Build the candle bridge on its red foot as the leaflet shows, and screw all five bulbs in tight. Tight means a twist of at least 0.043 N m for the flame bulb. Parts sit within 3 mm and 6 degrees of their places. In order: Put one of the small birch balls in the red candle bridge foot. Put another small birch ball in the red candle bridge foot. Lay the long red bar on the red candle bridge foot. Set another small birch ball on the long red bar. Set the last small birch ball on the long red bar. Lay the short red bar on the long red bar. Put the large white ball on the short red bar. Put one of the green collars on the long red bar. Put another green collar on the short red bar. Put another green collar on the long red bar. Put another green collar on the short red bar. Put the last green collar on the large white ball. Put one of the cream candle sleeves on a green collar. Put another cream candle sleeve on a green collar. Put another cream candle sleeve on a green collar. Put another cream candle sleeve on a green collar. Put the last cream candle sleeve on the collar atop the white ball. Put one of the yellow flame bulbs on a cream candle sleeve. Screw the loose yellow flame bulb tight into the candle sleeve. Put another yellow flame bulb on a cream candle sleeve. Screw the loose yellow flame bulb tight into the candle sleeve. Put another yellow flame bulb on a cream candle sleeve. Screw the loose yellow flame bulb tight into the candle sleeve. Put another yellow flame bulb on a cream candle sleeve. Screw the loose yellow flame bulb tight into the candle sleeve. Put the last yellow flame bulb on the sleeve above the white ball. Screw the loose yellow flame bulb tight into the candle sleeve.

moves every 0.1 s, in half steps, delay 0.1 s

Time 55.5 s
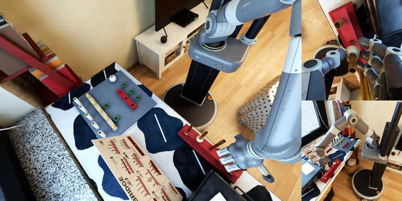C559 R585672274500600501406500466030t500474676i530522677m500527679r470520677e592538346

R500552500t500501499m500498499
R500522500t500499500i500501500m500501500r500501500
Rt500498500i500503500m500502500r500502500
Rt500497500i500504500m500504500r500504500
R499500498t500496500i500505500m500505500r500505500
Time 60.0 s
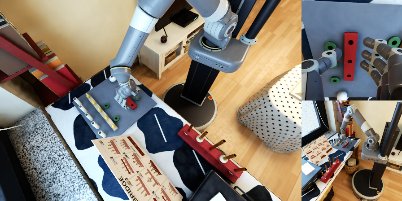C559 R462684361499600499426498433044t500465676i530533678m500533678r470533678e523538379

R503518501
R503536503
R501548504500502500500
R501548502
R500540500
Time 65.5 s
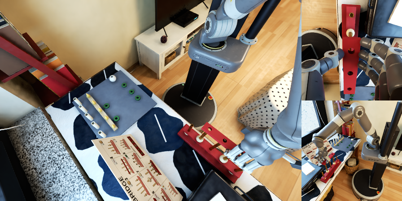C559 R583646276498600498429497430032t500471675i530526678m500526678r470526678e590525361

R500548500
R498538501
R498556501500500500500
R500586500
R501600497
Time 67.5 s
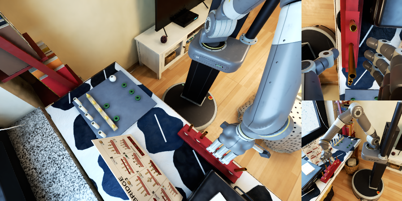C559 R570656290498600498428497430057t500459675i530540678m500540678r470540678e584522365

R417500592502500499500
R417510592
R416516591
R418516590
R418516590502502499500
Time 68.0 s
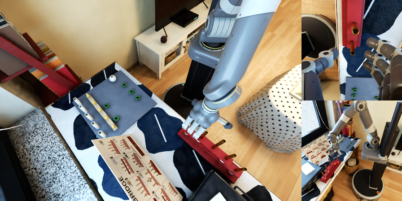C559 R547659315499600498428498430058t500459675i530540678m500540678r470540678e575516376

R418516590
R417514588
R415514589
R415516589
R415516587
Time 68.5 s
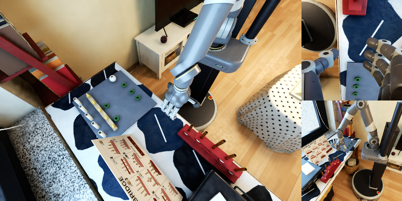C559 R524663340499600499428498431058t500459675i530540678m500540678r470540678e564514384

R411516584
R411516582502502499500
R408516581
R407516577
R404516576e443520506
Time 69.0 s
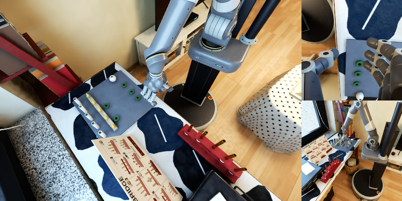C559 R498667362500600499427499431058t500459675i530540678m500540678r470540678e550517387

R402516575
R402514570
R400514571
R400516571
R400516571
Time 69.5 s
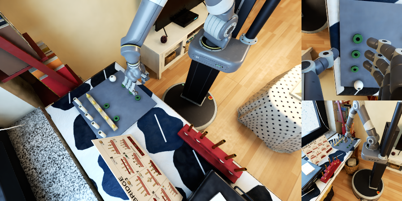C559 R471672382500600499427500431058t500459675i530540678m500540678r470540678e531525392

R402514570
R402514570500502500500
R400516571
R400518571
R402522570
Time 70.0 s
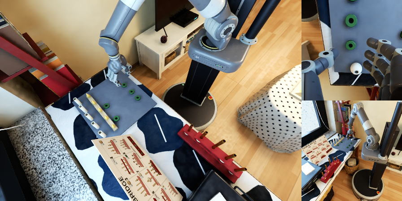C559 R443676402501600499427500432058t500459675i530540678m500540678r470540678e513538400

R405526567
R419532558
R439536544
R470524522
R491506505
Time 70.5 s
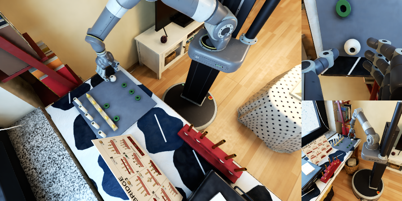C559 R424685416501600499427500432058t500459675i530540678m500540678r470540678e500554407

hold
hold
hold
hold
hold
hold
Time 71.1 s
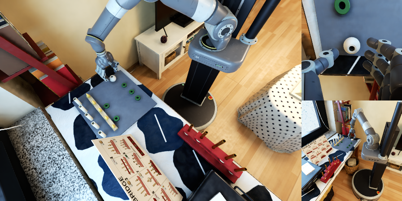C559 R424684415500600499427500432058t500459675i530540678m500540678r470540678e501553407

R499500498
hold
hold
hold
R503530501
R503558501502500499500
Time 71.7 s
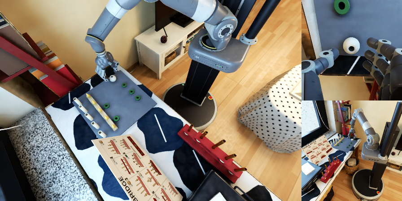C559 R424689415501600500427500432058t500459675i530540678m500540678r470540678e500555407

R501556502
R500534500t500504500i500496500m500496500r500496500
R503516501t500511500i500488500m500488500r500488500
R502506499t500511500m500488500r500488500
Rt500507500i500494500m500494500r500494500
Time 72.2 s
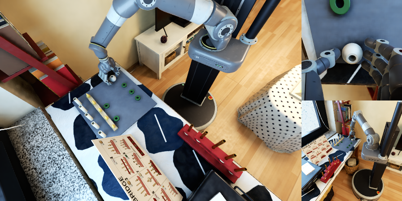C559 R424695415501600500427501432044t500465676i530531678m500532678r470531678e497560407

R500502500t500501500i500503500m500500499r500502500
Rt500504499i500503500m500498499r500503500
Rt500506498i500501499m500496498r500501499
R500498500m500496499r500499499
R500488500t500507499i500496500m500493499r500496500
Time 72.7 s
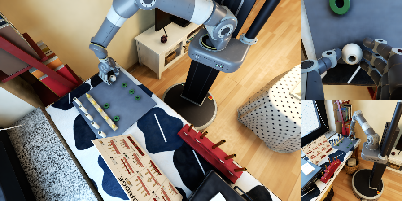C559 R424695415501600500427501432044t500467675i530531677m500534678r470531677e497560407

R505474496t500506499r500497500
R529450474
R557434451t500506499i500498500m500490499r500498500e551426464
R574434434
R580446428m500490498
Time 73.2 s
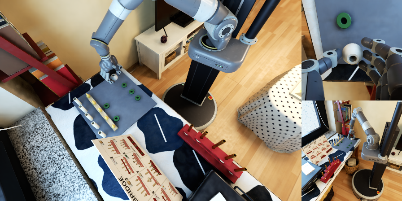C559 R435682406500600500427500432043t500468676i530528677m500534679r470527677e507546401

R584454428
R586458426
R587460423t500507499i500499500m500490498r500499500
R588460425
R586460426
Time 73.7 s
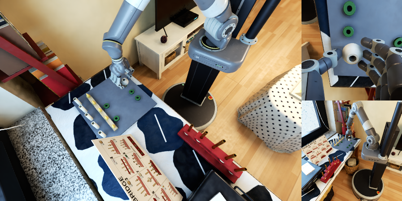C559 R459671386500600500427500432043t500468676i530527677m500534679r470526677e526529392

R586460426499498498500
R586460426
R586460426
R586462426
R585462424
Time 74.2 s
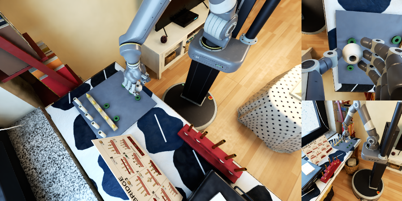C559 R482660365499600500427499431043t500468676i530527677m500534679r470526677e546518389

R585460424
R586460426
R586460426
R586462426
R586462426
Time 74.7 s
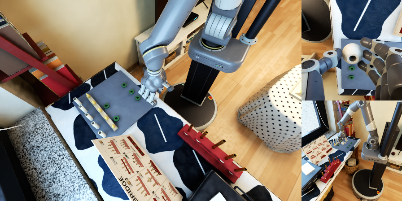C559 R506649344500600500427500431043t500468676i530527677m500534679r470526677e563512391

R584460427502498499500
R583460425
R585462424
R586462426
R586460426
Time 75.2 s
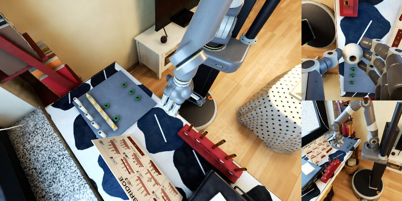C559 R530638324499600501428500431043t500468676i530527677m500534679r470526677e572510392

R586460426499498498500
R584462427
R584462427
R585462424
R587466423
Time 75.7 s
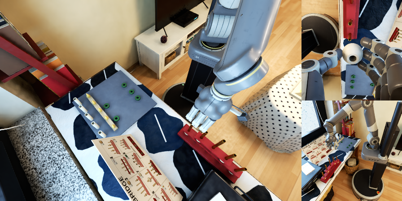C559 R557626301500600501428500430043t500468676i530527677m500534679r470526677e577511387

R586472426
R575486436
R559500451
R533504473
hold
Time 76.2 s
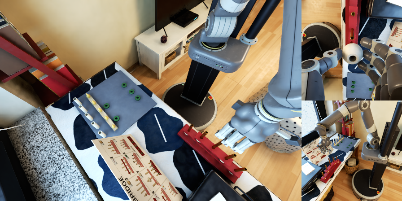C559 R572623288500600501428501430043t500468676i530527677m500534679r470526677e580515378

R498500501
hold
hold
hold
hold
hold
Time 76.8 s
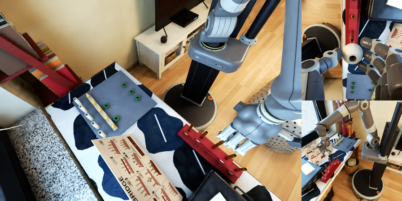C559 R572624288500600501428500430043t500468676i530527677m500534679r470526677e580515378

R498500501
hold
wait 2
R504522499498498501500
R507544495
R505552496
